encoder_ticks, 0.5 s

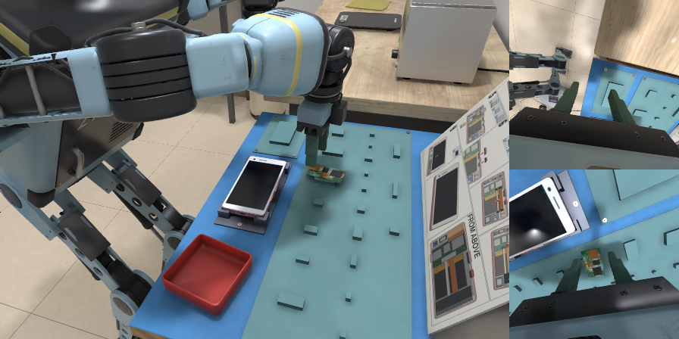R joints 133 -7 -104 68 107 -80 72, 516 99 48, -1 0 -100, 0 100 0, 50. L joints 135 66 -86 143 107 -95 -3, 324 252 112, 0 0 -100, 99 15 0, 55. Torso joints 335. Base. Camera 689 -484 468, -37 70 -61, 89 45 -4
3565,1967,863,2824,3262,1135,2872,50,3590,2801,1071,3680,3260,963,2012,55,335,0,0,2048

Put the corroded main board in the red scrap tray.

3549,1970,854,2829,3250,1147,2884,29,3589,2801,1071,3680,3260,963,2012,55,334,0,0,2048
